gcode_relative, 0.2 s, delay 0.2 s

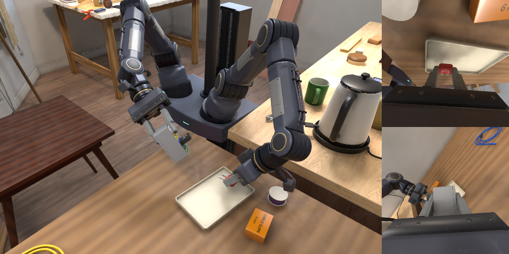R 487 319 177, 14 87 -47, 72 -41 -56, 45. L 378 479 49, 16 -55 -82, 99 12 11, 31. Camera 841 798 641, -55 -59 -60, -73 68 0

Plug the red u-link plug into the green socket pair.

T1 G91 G1 X0.7 Y0.2 Z-0.7 A1.2 B2.7 C1.5 S34.8
T2 G91 G1 X1.5 Y-4.7 Z14.6 A3.9 B-5.0 C-5.1 S0.0
